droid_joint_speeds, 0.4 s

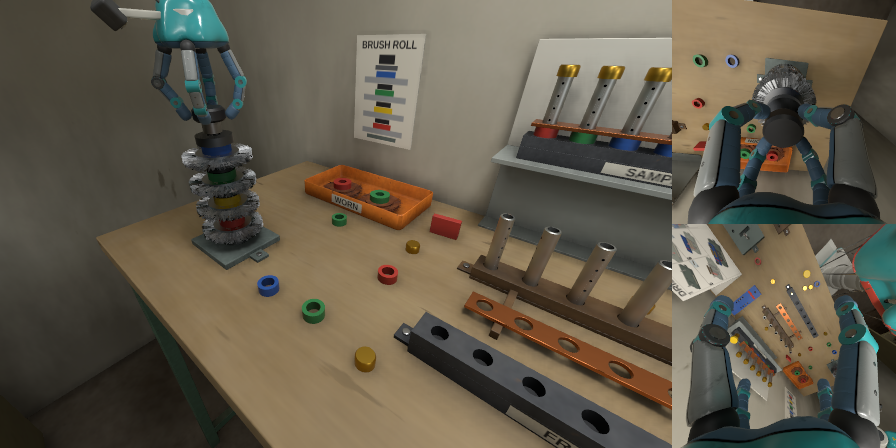R joints 131 73 -83 91 132 -115 -36, 354 -271 559, 0 0 -100, 0 100 0, 126, tips 0 -73 123, 72 0 123, 0 72 123, -72 0 123. L joints 98 81 -105 99 -72 72 160, 454 401 224, -1 -1 -100, -62 78 0, 45, tips 0 29 123, 29 0 123, 0 -29 123, -29 0 124. Torso joints 537. Base. Head 28 31. Camera 156 42 303, 75 40 -52, 47 -88 0

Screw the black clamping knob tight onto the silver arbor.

[0.00, 0.00, 0.00, 0.00, 0.00, 0.00, 0.00, 0.00, 0.000, 0.000, 0.000, 0.000, 0.000, 0.000, 0.000, 0.000, 0.000, 0.000, 0.000, 0.000, -0.03, -0.01, 0.03, -0.01, -0.01, 0.02, -0.31, 0.72, 0.000, -0.016, 0.001, -0.008, 0.000, -0.001, 0.000, 0.002, 0.000, 0.011, 0.000, 0.001, 0.000, 0.000, 0.000, 0.000, 0.00, 0.00]
